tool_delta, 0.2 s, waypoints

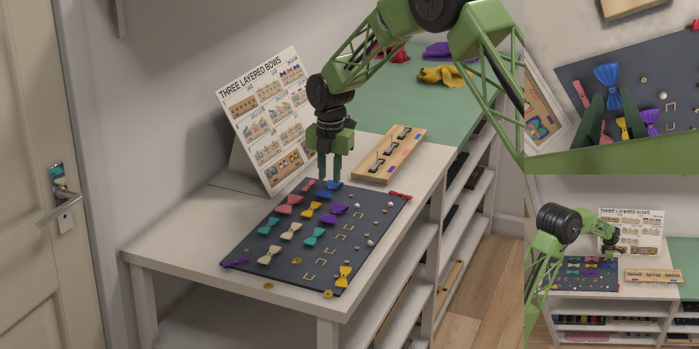R 140 866 1679, 0 100 0, 88 0 -47, 28. Base. Camera 910, -1 45 89, 100 3 0

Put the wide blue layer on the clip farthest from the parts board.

R499501514500500498500 B500500500
